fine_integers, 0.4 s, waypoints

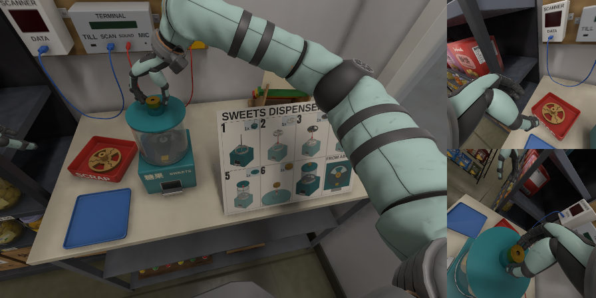R 549 -11 287, 0 0 -100, 47 88 0, 38, tips 12 14 105, 18 65 105, 4 65 105. L 500 239 279, 40 -41 -82, -70 -71 1, 46, tips 13 -10 105, 18 -68 105, 3 -69 105. Base. Head -19 42. Camera 139 -27 564, 61 -24 -75, -32 -95 4
54884,-1070,28719,7626,30471,-68,3824,1224,1385,10463,1802,6467,10534,359,6472,10534,49983,23929,27903,25844,-10592,8016,4601,1282,-982,10461,1812,-6819,10545,322,-6867,10488,0,0,0,-3319,7328

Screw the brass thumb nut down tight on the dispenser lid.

54927,-880,28693,-4226,31172,-64,3809,1176,1324,10462,1799,6635,10554,331,6495,10533,49958,23990,27892,25876,-10625,7951,4626,1264,-956,10450,1808,-6826,10543,326,-6873,10484,30,-45,0,-3291,7330
